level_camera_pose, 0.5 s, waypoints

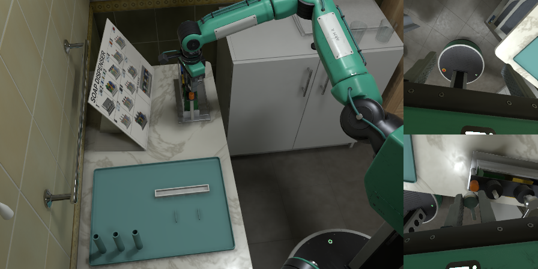R -35 974 957, 0 100 0, -45 0 89, 24. L 141 814 174, 0 100 0, -56 0 83, 110. Base. Camera 1175, 0 79 61, 100 0 0
R491743489500600500455500589024 L535704294500600500444500583110 B500500500

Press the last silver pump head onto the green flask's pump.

R489743501500600501488500599014
